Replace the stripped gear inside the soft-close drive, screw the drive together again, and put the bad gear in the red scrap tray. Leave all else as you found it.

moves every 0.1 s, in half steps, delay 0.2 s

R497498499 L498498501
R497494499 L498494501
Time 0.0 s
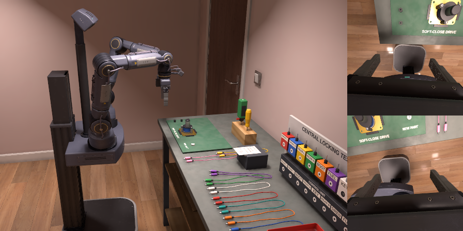C522 R490650662500600500513500401110e422592624 L489663735500600500513500401110e419592767

R498482501e501484502 L497482499e502484499
R498466501e503466501 L497466499e500466500
R498452501e502454499 L497452499e500454500
R497444499e502454499 L498444501e500454500
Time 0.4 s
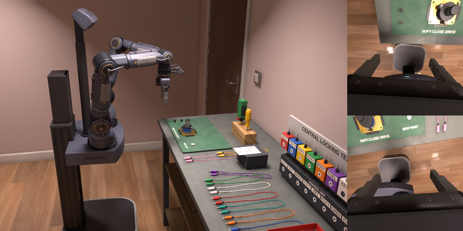C522 R490646662500600500513500401110e422589624 L489659735500600500513500401110e418589767

R497444499e501456502 L498444501e500456500
R497452499e501458502 L497452499e500458500
R498458501e501458502 L497458499e502458499
R498460501e502458499 L497460499e502458499
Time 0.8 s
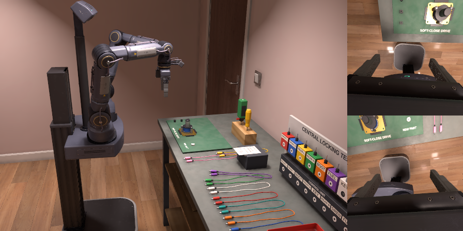C522 R490635662500600500513500401110e422579624 L489649735500600500513500401110e418580767

R498458501e502458499 L498458501e502458499
R497456499e500456500 L498456501e502456499
R497462499e500456500 L497462499e503458501
R496474501e500462500 L497476499e503464501
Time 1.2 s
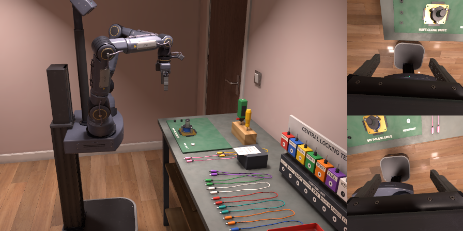C522 R491627662500600500513500401110e422571624 L489640735500600500513500401110e418571767

R498490501
hold
hold
R497496499
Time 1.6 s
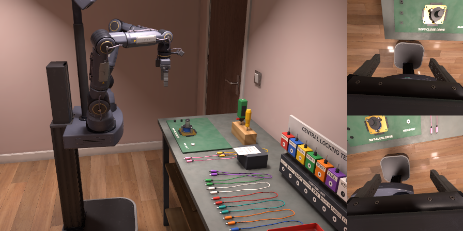C522 R490624662500600500513500401110e422566624 L489638735500600500513500401110e419566767

hold
B501500498
B503498492
B507494481
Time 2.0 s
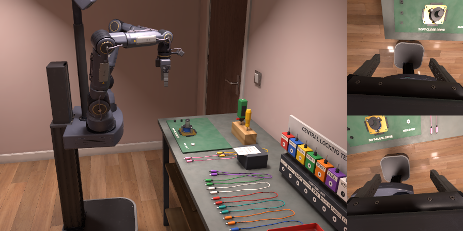C522 R490624662500600500513500401110e422566624 L489637735500600500513500401110e419567767

B511490468
B515486456
B519483445
B522480437
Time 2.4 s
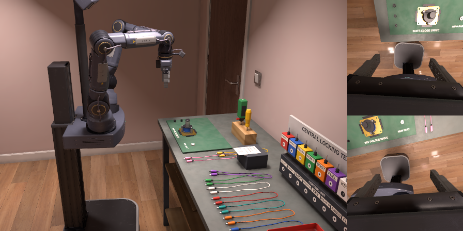C522 R492624651500600500505500400110e421566618 L497637724500600500505500400110e429567761

B524478430
B526476423
B527475420
B528474417
